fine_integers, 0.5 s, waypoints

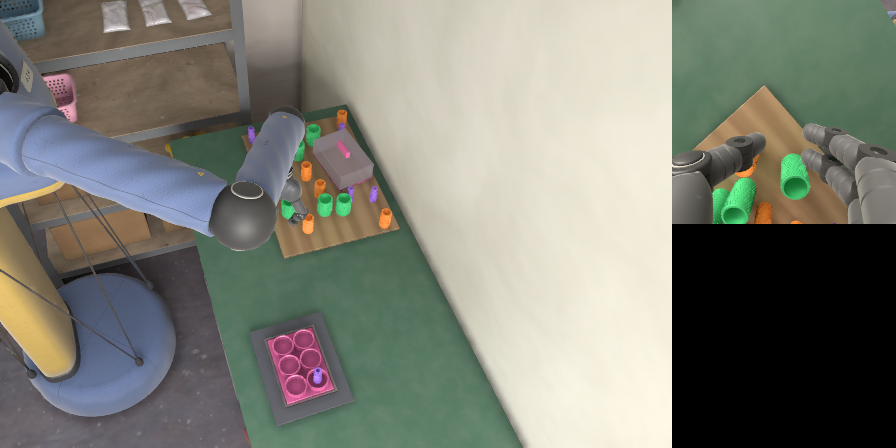R 660 -293 971, 0 0 -100, -67 74 0, 39, tips 0 -32 176, 15 30 178, -15 31 178. Camera 334 -1280 2363, 26 53 -81, 92 -38 5
66035,-29258,97056,11279,-29281,-31,3937,0,-3156,17650,1517,3000,17845,-1517,3062,17828

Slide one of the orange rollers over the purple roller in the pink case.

75517,-29901,96893,11281,-29279,-35,3926,0,-3167,17647,1517,3011,17839,-1517,2993,17824
